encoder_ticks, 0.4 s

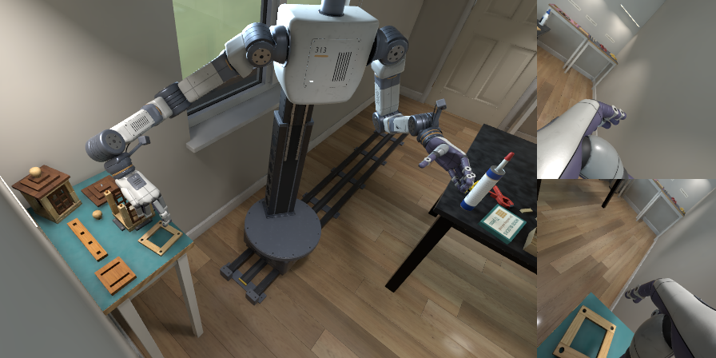R joints -15 53 35 82 88 -83 -73, 386 -581 129, 6 -2 -100, 70 71 3, 96, tips 15 -12 123, 24 104 125, 6 106 125, -10 40 66, -21 39 60. L joints -7 23 -1 134 11 -40 99, 529 206 319, 69 -71 -13, -72 -69 -1, 96, tips 15 12 123, 21 -106 124, 4 -106 125, -13 -107 122, -28 -104 102. Torso joints 802. Base. Camera 971 -423 815, -68 21 -70, 22 97 8
1878,2647,2445,2980,3047,1099,1212,96,15,-12,123,24,104,125,6,106,125,-10,40,66,-21,39,60,1972,2308,2041,3574,2173,1587,3170,96,15,12,123,21,-106,124,4,-106,125,-13,-107,122,-28,-104,102,802,0,0,2048

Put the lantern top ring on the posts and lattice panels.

1955,2620,2330,2855,3030,1129,1120,96,15,-12,123,24,106,124,6,107,125,-10,40,65,-21,39,60,1971,2309,2042,3574,2174,1588,3170,96,15,12,123,21,-106,124,4,-106,125,-13,-107,122,-28,-104,102,802,0,0,2048
